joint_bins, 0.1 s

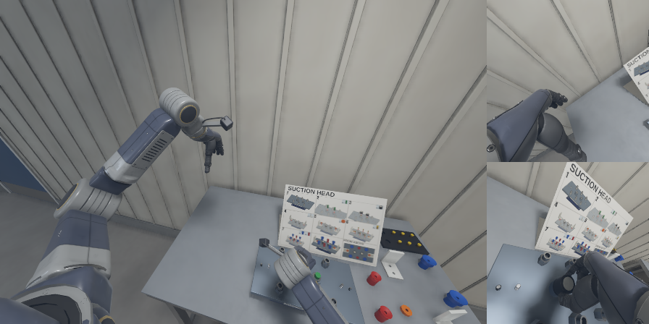R joints 21 20 -66 100 -16 -96 69, 452 -81 120, 0 1 -100, 89 -45 0, 19, tips 13 23 124, 15 69 125, 6 45 63, -10 43 56, -22 42 50. L joints 44 89 -51 87 63 -99 32, 563 242 467, 0 0 -100, -100 0 0, 96, tips 15 12 123, 21 -106 124, 4 -106 125, -13 -107 122, -28 -104 102. Torso joints 734. Base. Camera 120 23 767, 82 21 -54, 25 -97 0

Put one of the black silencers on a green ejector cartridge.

115 133 137 120 129 116 148 12 128 128 128 128 128 128 128 128 128 128 128 128 128 128 128 128 128 128 128 128 128 128 255 128 128 128 128 128 128 128 128 128 128 128 128 128 128 128 128 128 128 128
